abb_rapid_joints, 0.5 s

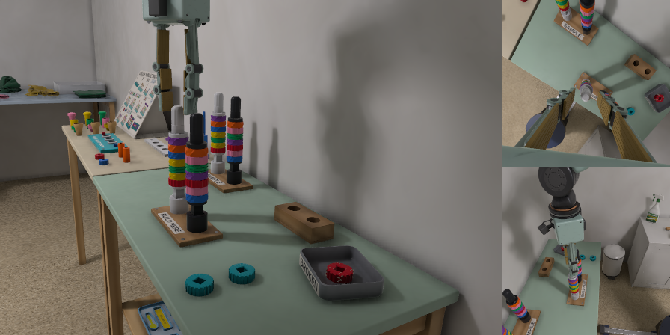R joints 2 42 93 0 46 152, 864 -33 267, 0 0 -100, 44 -90 0, 60. Torso joints 157. Camera 559 -885 377, 48 83 -27, 87 -49 3
MoveAbsJ [2.2,41.7,92.5,-0.3,45.7,152.1], vmax, fine, tool0;
g_MoveTo 60.1;
Set_torso [157.5];

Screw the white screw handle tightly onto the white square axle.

MoveAbsJ [2.2,38.4,90.0,-0.2,51.7,152.1], vmax, fine, tool0;
